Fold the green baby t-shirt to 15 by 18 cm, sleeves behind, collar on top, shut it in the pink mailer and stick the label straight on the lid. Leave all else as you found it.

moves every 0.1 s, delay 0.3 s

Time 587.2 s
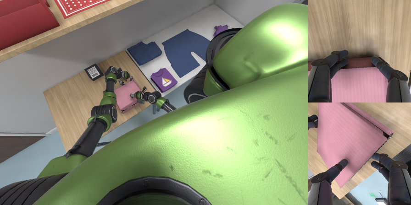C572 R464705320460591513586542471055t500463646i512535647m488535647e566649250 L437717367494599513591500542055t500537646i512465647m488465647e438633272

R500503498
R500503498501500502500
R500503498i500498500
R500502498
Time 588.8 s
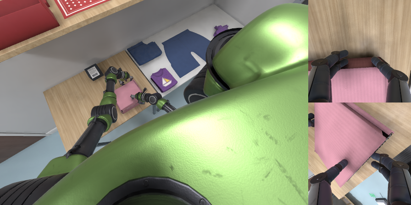C572 R464707319460590513586543472055t500463645i512535646m488535647e566649250 L438717367494599512591500542055t500537646i512465647m488465647e438633272

R500500499498499491500
R500500500497498491500i500500501
R500500499497498491500 Lt500499500
R501501499497498491500i500501500 Lt500499499
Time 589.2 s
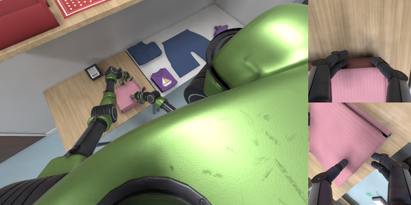C572 R465707319466594510590535473055t500463646i512535646m488535647e564650252 L438717367494599513591500542055t500537646i512465647m488465647e438633272

R501502499498498490500
R501503499498497490500 Lt500500499
R500503499498497490500
R500504499498497490500
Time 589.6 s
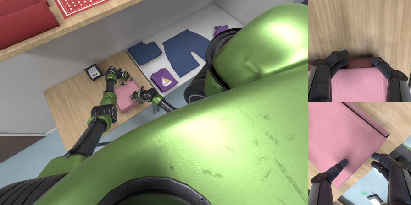C572 R465707319476597506593524474055t500463646i512535647m488535647e561651256 L438717367494599512591500542054t500536646i512465647m488465647e438633272

R500504499498497491500
R500504500498497491500t500502499
R500503500498497492500 Lt500500501
R500502500498497492500
